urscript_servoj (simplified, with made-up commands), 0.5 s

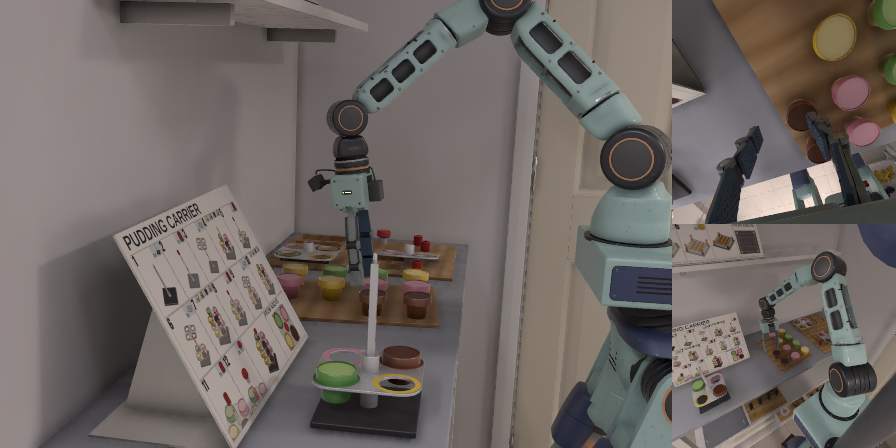R joints 23 40 32 100 -22 55 28, 498 17 101, -14 2 -99, -16 -99 0, 67. Torso joints 407. Base. Camera 368 1407 474, 13 -97 -20, -99 -14 3
servoj([0.3976, 0.7002, 0.5654, 1.7404, -0.3876, 0.9670, 0.4898])
rq_move(132)
set_torso([0.407])
set_base([0.000, 0.000, 0.0000])

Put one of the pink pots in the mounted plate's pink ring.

servoj([0.5609, 0.7173, 0.5123, 1.7036, -0.3668, 1.0115, 0.3543])
